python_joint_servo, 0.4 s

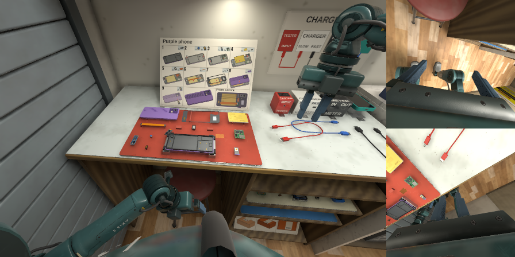R joints 119 44 -115 83 -62 94 -126, 488 -265 1029, -15 4 -99, -32 -95 1, 24. L joints 6 24 -41 113 -147 80 -130, 325 54 689, 10 -38 -92, 4 -92 38, 110. Torso joints 356. Base. Head 7 42. Camera 112 9 1290, 74 8 -67, 11 -99 0
right.servo_j([2.072, 0.761, -2.010, 1.455, -1.091, 1.636, -2.207])
right.gripper.move(0.024)
left.servo_j([0.100, 0.421, -0.720, 1.971, -2.561, 1.394, -2.273])
left.gripper.move(0.110)
torso.move(0.356)
base.move(0.000, 0.000, 0.000)
head.move(0.114, 0.737)

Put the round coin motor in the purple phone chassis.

right.servo_j([2.070, 0.756, -2.010, 1.451, -1.090, 1.637, -2.207])
left.servo_j([0.101, 0.422, -0.722, 1.970, -2.562, 1.392, -2.271])
base.move(0.001, 0.002, 0.015)
